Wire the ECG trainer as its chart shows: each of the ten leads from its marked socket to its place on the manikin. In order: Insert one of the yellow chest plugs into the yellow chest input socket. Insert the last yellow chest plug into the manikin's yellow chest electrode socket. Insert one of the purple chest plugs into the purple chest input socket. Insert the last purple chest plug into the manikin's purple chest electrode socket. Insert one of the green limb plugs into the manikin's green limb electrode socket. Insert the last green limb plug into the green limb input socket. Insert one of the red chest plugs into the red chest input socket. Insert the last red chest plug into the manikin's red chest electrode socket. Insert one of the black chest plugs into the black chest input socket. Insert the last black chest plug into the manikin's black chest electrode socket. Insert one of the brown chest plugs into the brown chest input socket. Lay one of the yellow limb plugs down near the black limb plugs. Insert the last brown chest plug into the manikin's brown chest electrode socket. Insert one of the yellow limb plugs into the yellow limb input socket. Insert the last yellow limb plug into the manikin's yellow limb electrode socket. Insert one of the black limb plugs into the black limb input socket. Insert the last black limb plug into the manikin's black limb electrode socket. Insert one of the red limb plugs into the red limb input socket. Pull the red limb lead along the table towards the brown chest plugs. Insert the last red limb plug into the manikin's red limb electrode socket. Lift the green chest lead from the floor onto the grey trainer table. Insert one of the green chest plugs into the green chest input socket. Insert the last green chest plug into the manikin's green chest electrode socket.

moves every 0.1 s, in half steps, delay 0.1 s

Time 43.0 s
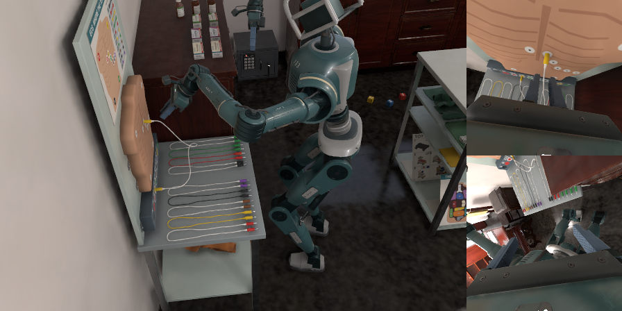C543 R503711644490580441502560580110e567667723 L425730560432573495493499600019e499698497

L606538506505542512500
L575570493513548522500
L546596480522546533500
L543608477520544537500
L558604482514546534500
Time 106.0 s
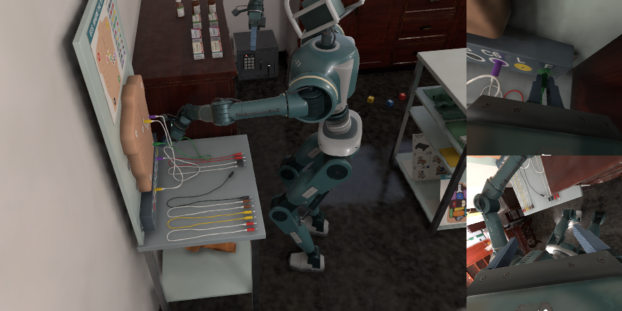C543 R503711644490580441502559580110e567666723 L400804603433574493490500600011e474725553

L478500496
L480500495
L479500494
L482500496
L487500496
L491500496
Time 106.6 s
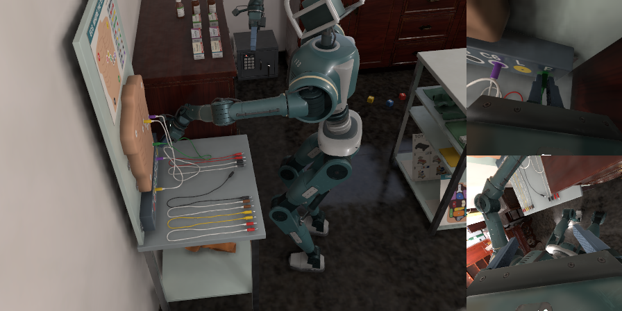C543 R504711644490580441502559580110e567666723 L400804603434574493490500599011e474725554

L496500496e498496499
L499500497e499490502
L501500498e499494502
hold
hold
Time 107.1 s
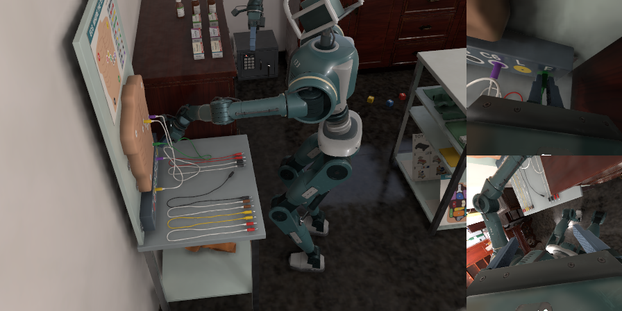C543 R503711644490580441502559580110e567667723 L400804603432573493490500600011e474724554

hold
L501500498500500500510
L501500498500500500508
hold
hold
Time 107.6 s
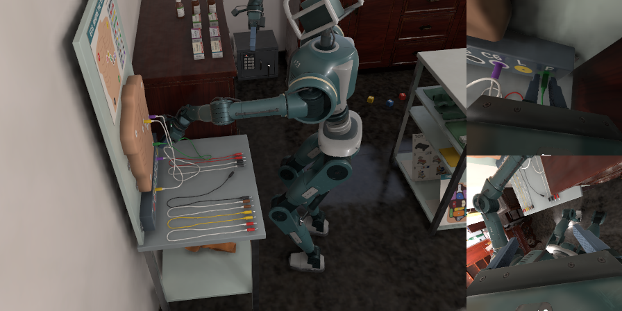C543 R503711643490580441502559580110e567667723 L400804603432573494490500600019e474724553

L502496501
L513484502
L525472504
L550472507
L577484507501498498500
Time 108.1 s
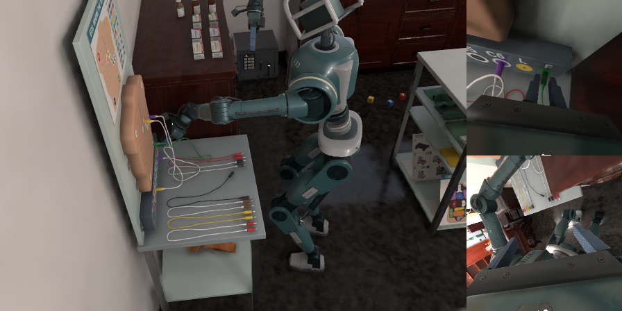C543 R503711644490580441502559580110e567667723 L404800603432573494490500600019e473720550

L604486507501498494500
L622486507502500487500
Re498500499 L634484500502500483500e503468468
L635486489503500477500e505468467
L635486476504500470500
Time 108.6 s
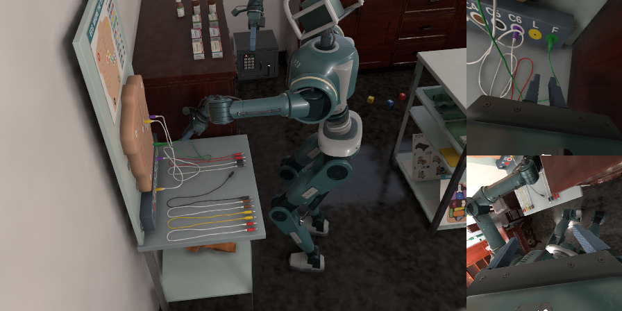C543 R503711644490580441502559580110e567667723 L437795603441581495490499600019e474712541

L627488460503496466500
L616490442509488464500
L605494427515476461500
L592498414520460461500
L578500405520446461500e554504391
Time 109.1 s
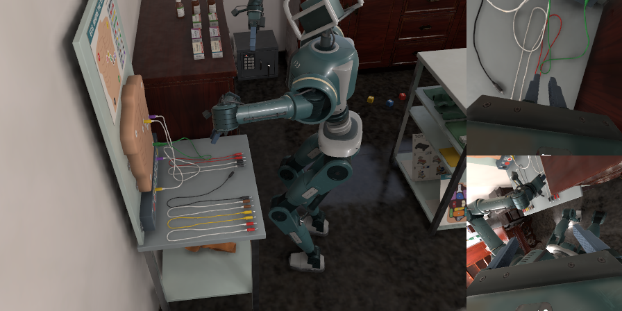C543 R503711644490580441502560580110e567668723 L466792587469595498473494596019e481710519

L565502401518438464500e566504390
L554504400515432465500e575510399
L549506397511428465500e583514405
L542504398508426466500e589514415
L536506397503422468500e588512426
